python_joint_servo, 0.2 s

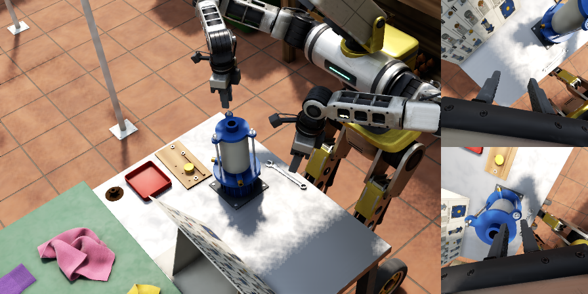R joints 121 53 -100 117 -66 95 118, 362 -201 321, 0 0 -100, -82 -57 0, 22. L joints 138 42 -117 116 -59 68 11, 388 114 337, 15 -21 -97, -80 -59 0, 50. Torso joints 382. Base. Camera 1080 853 1438, -38 -59 -71, -78 62 -10
right.servo_j([2.117, 0.928, -1.739, 2.038, -1.156, 1.666, 2.064])
right.gripper.move(0.022)
left.servo_j([2.408, 0.727, -2.049, 2.026, -1.026, 1.188, 0.187])
left.gripper.move(0.050)
torso.move(0.382)
base.move(0.000, 0.000, 0.000)

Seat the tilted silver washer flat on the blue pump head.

right.servo_j([2.113, 0.872, -1.717, 1.948, -1.127, 1.695, 1.788])
left.servo_j([2.407, 0.727, -2.050, 2.027, -1.027, 1.186, 0.187])
